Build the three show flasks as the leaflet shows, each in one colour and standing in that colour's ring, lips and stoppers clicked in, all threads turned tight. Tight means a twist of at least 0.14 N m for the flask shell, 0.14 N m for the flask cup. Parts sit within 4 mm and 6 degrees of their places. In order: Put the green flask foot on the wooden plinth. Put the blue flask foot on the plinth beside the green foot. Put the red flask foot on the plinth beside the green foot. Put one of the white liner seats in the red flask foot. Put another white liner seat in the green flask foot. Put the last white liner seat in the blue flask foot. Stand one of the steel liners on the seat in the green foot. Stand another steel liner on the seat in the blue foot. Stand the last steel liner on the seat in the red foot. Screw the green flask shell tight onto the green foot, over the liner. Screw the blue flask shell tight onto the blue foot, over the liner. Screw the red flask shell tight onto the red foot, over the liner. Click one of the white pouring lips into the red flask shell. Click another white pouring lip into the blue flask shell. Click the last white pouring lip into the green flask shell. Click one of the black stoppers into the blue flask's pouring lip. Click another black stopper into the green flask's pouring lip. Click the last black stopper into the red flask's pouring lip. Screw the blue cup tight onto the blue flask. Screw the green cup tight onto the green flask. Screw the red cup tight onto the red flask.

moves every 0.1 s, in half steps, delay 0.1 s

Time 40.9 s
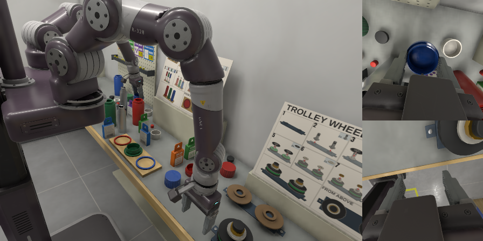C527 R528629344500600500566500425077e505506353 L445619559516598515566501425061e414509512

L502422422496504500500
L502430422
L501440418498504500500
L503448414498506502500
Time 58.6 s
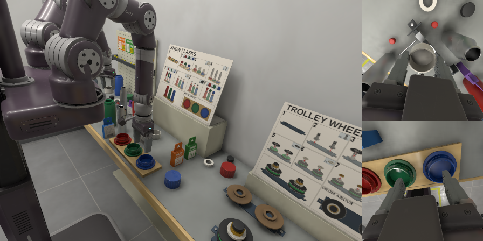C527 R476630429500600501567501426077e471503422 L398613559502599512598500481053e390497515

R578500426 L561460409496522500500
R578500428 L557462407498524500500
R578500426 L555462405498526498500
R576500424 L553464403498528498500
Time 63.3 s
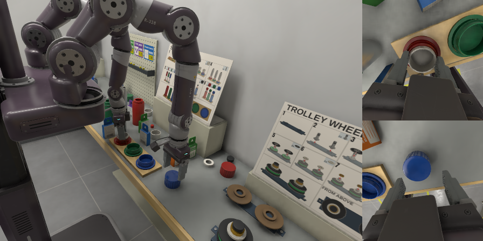C527 R510631395500600500566500425077e501504393 L445637460510599502517500402053e441510460

hold
L498500500500500500522
hold
hold
hold
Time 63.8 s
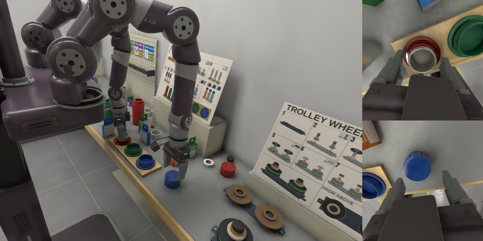C527 R510631395500600500566500425077e501504393 L445637460510599502517500402075e442511460

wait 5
L496490500
L496466500
L496438500
L496414502
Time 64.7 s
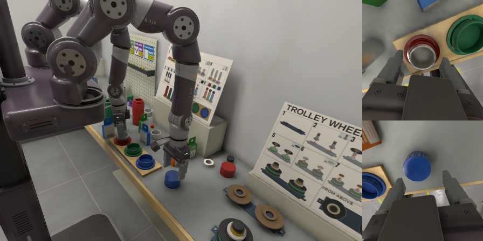C527 R510631395500600500566500425077e501504393 L445633460510599502517500402075e441508459

L494402506500498500500
L489408517500494500500
L480422529500488502500
L471436550500480504500
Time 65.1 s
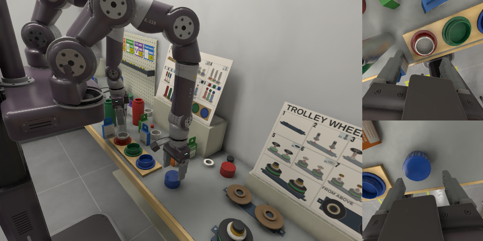C527 R510631395500600500566500425077e501504393 L444614462511599502520500402075e433489460

L464448566500472504500
L458462582498466502500
L457472593498464502500
L462476602498462504500
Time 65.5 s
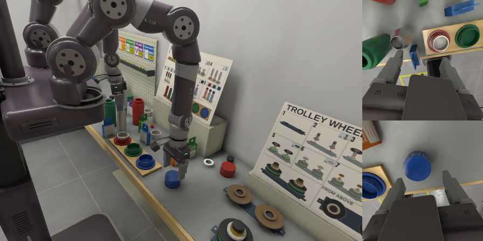C527 R510631395500600500566500425077e501504393 L436604477509600503540499408075e423479468

L472476608500464504500
L484476613500470504500
L494476614498476504500
L510476614496482504500
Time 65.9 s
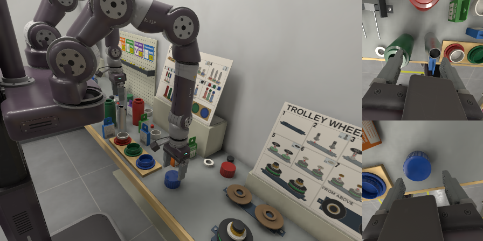C527 R510631396500600500566500425077e501504393 L431600498505600504560501420075e419475485

L522480611498488500500
L532490604500494504500
R498498500 L546496600500500504500
L557506591500504504500
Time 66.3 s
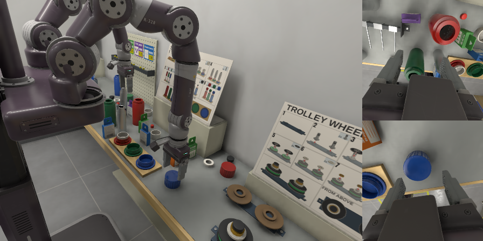C527 R510631395500600500566500425077e501504393 L437597521503600502565500424075e415477494

L561514583500506502500
L558522569500508500500
L553530553500508500500
L546542542500508500500
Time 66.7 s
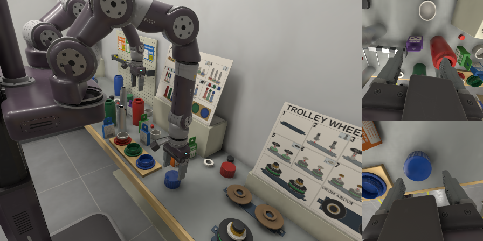C527 R510631396500600500566500425077e501504393 L449600537501600500562499421075e420488501

L542554534502506500500
L535570526502506500500
L533582522
L529594520500504500500
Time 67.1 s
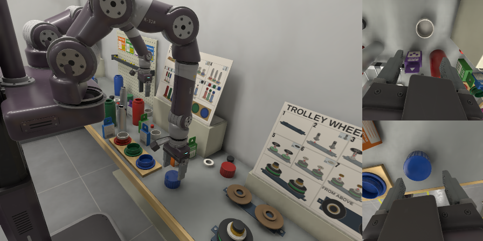C527 R510631396500600500566500425077e501504393 L458613544500600500558500419075e425503506

L527596519502504500500
L519580513502504498500
L510556505
L504528502e493550490
